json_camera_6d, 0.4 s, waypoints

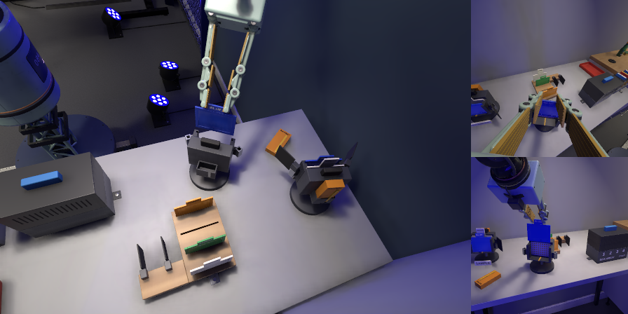R -41 -129 593, -22 96 16, -97 -23 2, 37. Camera 714, 10 -50 -86
{"arm": {"position": [-0.041, -0.129, 0.593], "rotation": [-0.062, 0.155, -0.986, -0.973, -0.231, 0.025], "gripper": 0.037}}

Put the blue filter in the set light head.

{"arm": {"position": [-0.043, -0.119, 0.607], "rotation": [-0.063, 0.158, -0.985, -0.973, -0.228, 0.026], "gripper": 0.027}}
